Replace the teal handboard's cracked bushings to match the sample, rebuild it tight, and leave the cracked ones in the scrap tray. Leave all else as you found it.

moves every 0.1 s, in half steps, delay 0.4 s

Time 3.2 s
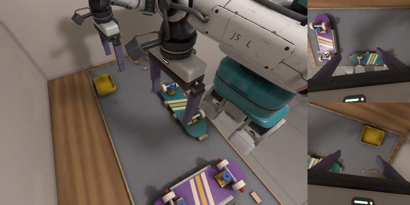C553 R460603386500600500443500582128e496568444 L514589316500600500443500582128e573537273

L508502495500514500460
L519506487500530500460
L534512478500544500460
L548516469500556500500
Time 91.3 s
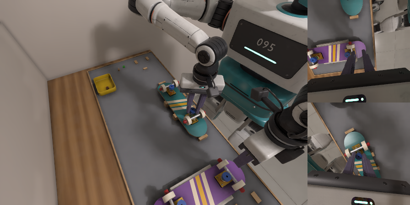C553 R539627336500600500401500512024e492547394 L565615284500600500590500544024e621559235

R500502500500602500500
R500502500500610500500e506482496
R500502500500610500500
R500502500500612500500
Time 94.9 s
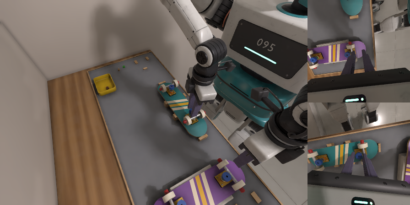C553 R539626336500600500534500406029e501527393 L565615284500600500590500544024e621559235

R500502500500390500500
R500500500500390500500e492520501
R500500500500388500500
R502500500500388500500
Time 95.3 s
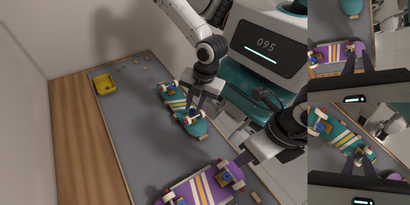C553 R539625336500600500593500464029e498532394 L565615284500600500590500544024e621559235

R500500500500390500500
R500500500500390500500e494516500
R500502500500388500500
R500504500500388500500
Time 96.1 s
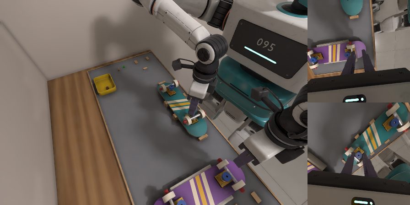C553 R539625336500600500522500598029e494542394 L565615284500600500590500544024e621559235

R500504500500398500471
R500500500500438500500
R500498500500478502500
hold
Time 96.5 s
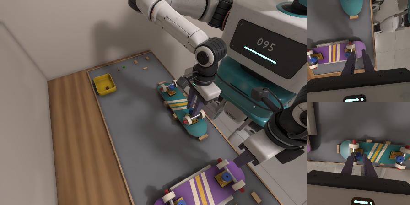C553 R539627336501600500441500581029e493546394 L565615284500600500590500544024e621559235

R500500500500500500500
hold
R500500500500504500500
R500500500500524500500
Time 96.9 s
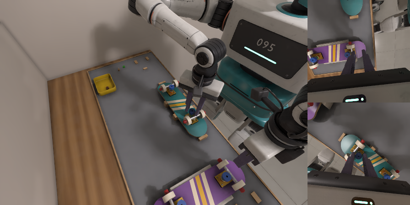C553 R539627336500600500414500552024e493547393 L565615284500600500590500544024e621559235

R500500500500550500500
R500500500500578500500
R500500500498600500500e504484502
R500500500498608500500
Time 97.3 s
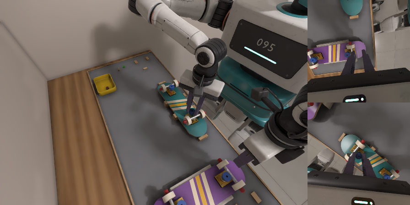C553 R539627336500600500416500555022e493547393 L565615284500600500590500544024e621559235

R500500500500610500500
R500500500500612498500e506484498
R500500500500612500500
R500500500500612500500
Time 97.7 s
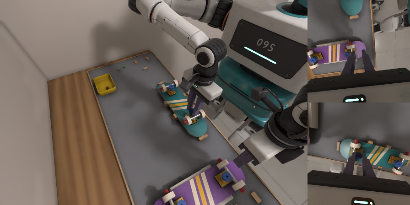C553 R539627336500600500466500594022e493544393 L565615284500600500590500544024e621559235

R500500500498610500500e506482502
R500500500498610500500
R500500500500612500500
R500500500500612500500e510476497
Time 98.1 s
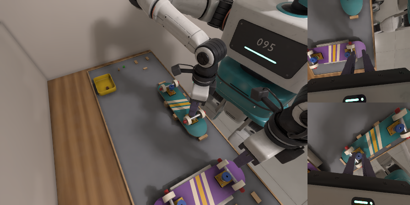C553 R539628336500600500549500587022e494541393 L565615284500600500590500544024e621559235

R500500500500610502500
R500500500500610500500
R500500500500612500500
R500500500500612502500e514472497
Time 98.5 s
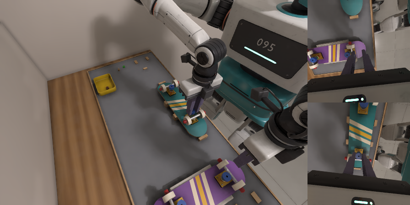C553 R539628336500600500598500520022e496536393 L565615284500600500590500544024e621559235

R500500500500610500500
R500500500500610500500
R500500500500608500500e519470493
R500500500500588500500
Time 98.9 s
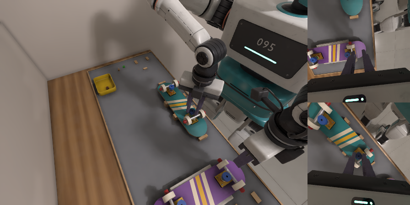C553 R539628336500600500580500439022e499532392 L565615284500600500590500544024e621559235

R500500500500562500515
R500500500500534502507
hold
hold
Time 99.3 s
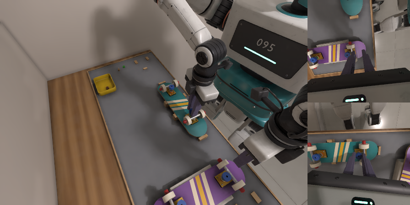C553 R539628336500600500510500401022e502526392 L565615284500600500590500544024e621559235

R500500500500492500500
R500494500500452500500
R500490500500410500500
R500490500500392500500
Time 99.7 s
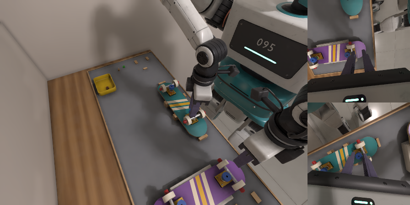C553 R539628336500600500488500401037e503525391 L565615284500600500590500544024e621559235

R500492500502388500500
R498496500502388500500
R500498500500390500500e488520505
R500500500500390500500
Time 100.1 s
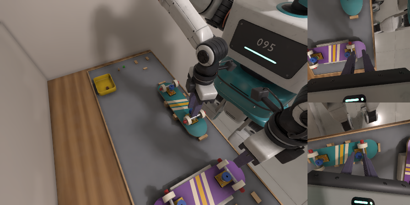C553 R539626336500600500534500406029e500529393 L565615284500600500590500544024e621559235

R500500500500388500500
R500500500500390500500
R500500500500390500500e494518502
R500500500502388500500
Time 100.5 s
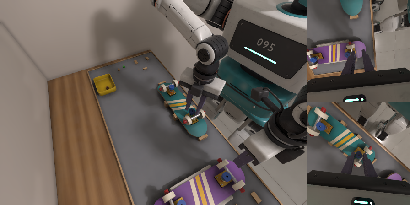C553 R539625336500600500593500464029e497534394 L565615284500600500590500544024e621559235

R500500500502388500500
R500502500500390500500
R500502500500390500500e494516500
R500504500500388500500
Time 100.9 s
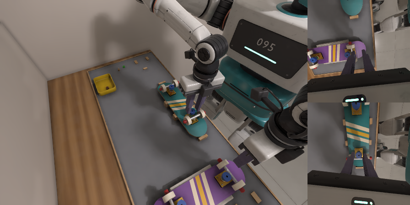C553 R539625336500600500588500547029e495539394 L565615284500600500590500544024e621559235

R500506500502388500500
R500510500502390500500e496518496
R500512500500390500500e496516500
R502508500500388500500e496518498
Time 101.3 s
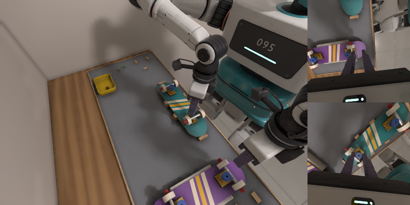C553 R539625336500600500522500597029e493543394 L565615284500600500590500544024e621559235

R500502500500396500471e496516500
R500500500500436500500
hold
R500500500
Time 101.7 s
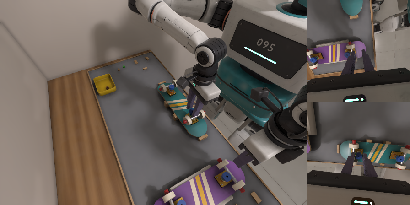C553 R539628336500600500441500581029e492548394 L565615284500600500590500544024e621559235

hold
hold
hold
hold
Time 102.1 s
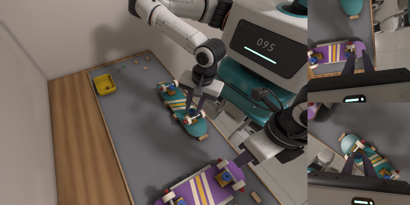C553 R539628336500600500415500552024e492549394 L565615284500600500590500544024e621559235

R500500500500524500500
R500500500500550500500
R500500500500578500500e504486498
R500500500500600500500
R500500500500610500500
R500500500500612500500e506484496
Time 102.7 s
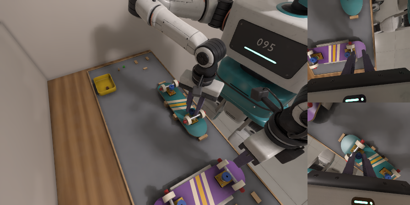C553 R539628336500600500422500563024e492549394 L565615284500600500590500544024e621559235

R500500500500610500500
R500500500500610500500
R500500500500612500500e506482498
R500500500500612500500
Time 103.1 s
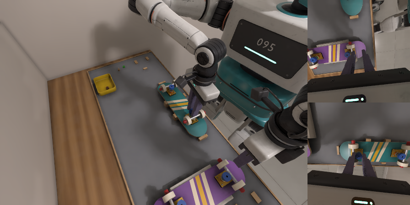C553 R539628336500600500487500599024e493545394 L565615284500600500590500544024e621559235

R500500500500610500500
R500500500500610500500e508480497
R500500500500612500500
R500500500500612500500
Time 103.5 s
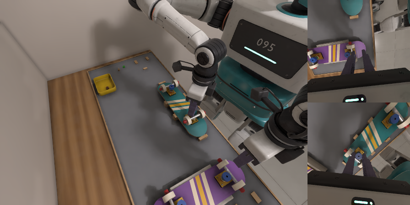C553 R539628336500600500566500575024e494542393 L565615284500600500590500544024e621559235

R500500500500612500500
R500500500500612500500e510476499
R500500500500610500500
R500500500500610502500
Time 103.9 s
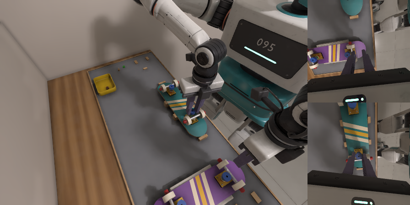C553 R539628336500600500600500499024e496538393 L565615284500600500590500544024e621559235

R500500500500612502500
R500500500500608500500e514474497
R500500500500586500500
R500500500500562500515
